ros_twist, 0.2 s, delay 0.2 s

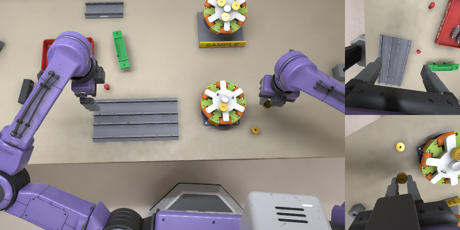R 456 -141 105, 1 0 -100, 13 99 0, 24. L 437 361 177, 0 0 -100, 100 8 0, 94. Base. Camera 142 132 963, 29 1 -96, 5 -100 0

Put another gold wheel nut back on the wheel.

right_twist: {linear: {x: 0.037, y: 0.186, z: -0.015}, angular: {x: -0.01, y: -0.01, z: -0.50}}
right_gripper: {position: 0.015}
left_twist: {linear: {x: 0.000, y: 0.000, z: 0.000}, angular: {x: 0.00, y: 0.00, z: 0.00}}
left_gripper: {position: 0.094}
cmd_vel: {linear: {x: 0.000, y: 0.000}, angular: {z: 0.00}}
